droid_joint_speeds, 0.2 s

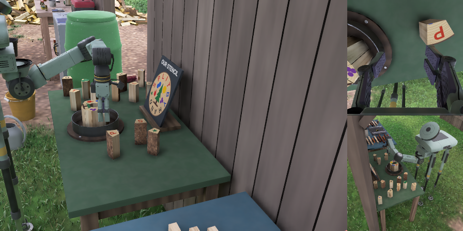R joints -7 113 76 102 64 98 -83, 524 -350 165, 0 0 -100, -29 -96 0, 71. Torso joints 584. Base. Camera 232 -1570 775, 40 80 -44, 90 -43 4

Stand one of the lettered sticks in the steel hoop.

[0.63, -0.07, 0.27, -0.62, 0.19, 0.01, -0.32, 0.41, -0.001, 0.000, 0.000, 0.00]
